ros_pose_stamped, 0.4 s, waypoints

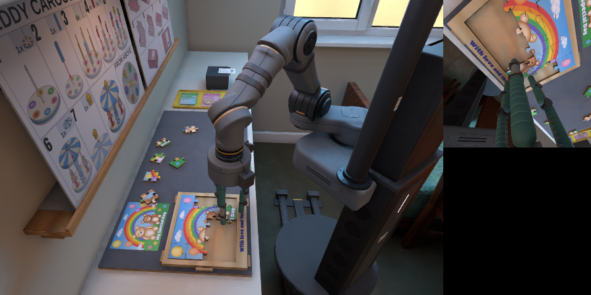R 91 477 36, 0 -1 -100, 45 89 -1, 56. Base. Camera -301 779 633, 64 -46 -61, -58 -82 1
pose: {position: {x: 0.0911, y: 0.4769, z: 0.0361}, orientation: {x: 0.233, y: 0.973, z: -0.006, w: 0.004}}
gripper: {position: 0.0558}
base: {forward: 0.0000, left: 0.0000, turn_left: 0.000}

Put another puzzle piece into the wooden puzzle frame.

pose: {position: {x: 0.1648, y: 0.5069, z: 0.0491}, orientation: {x: 0.410, y: 0.911, z: 0.040, w: -0.027}}
base: {forward: -0.0001, left: 0.0001, turn_left: 0.000}
